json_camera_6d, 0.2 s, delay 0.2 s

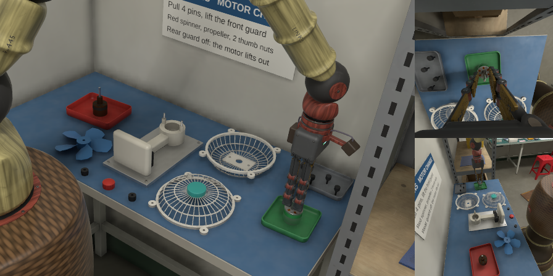R 196 126 1116, -11 84 53, -54 40 -74, 27. Base. Camera 1565, 9 -84 -54
{"arm": {"position": [0.196, 0.126, 1.116], "rotation": [0.833, 0.369, -0.413, -0.543, 0.396, -0.741], "gripper": 0.027}, "base": [0.000, 0.000, 0.000]}

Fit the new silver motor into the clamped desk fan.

{"arm": {"position": [0.194, 0.136, 1.123], "rotation": [0.833, 0.366, -0.415, -0.543, 0.398, -0.740], "gripper": 0.027}, "base": [0.000, 0.000, 0.000]}
